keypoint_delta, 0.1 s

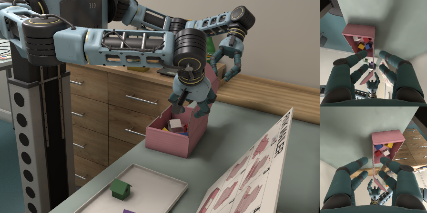R 101 321 775, 15 78 60, -91 -13 40, 25, tips 18 -19 131, 19 22 131, -19 20 131, -19 -21 131. L 226 321 1066, -33 78 -53, 92 13 -38, 25, tips 18 20 131, 19 -21 131, -19 -20 131, -19 21 131. Base. Camera 1313, 2 39 92, 100 -5 0

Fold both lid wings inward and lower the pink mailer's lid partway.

R504521516492498504509501497t500505500i500495500m500494500r500506500 L490521486494500503508502496t500495500i500504500m500506500r500496500 B500500500
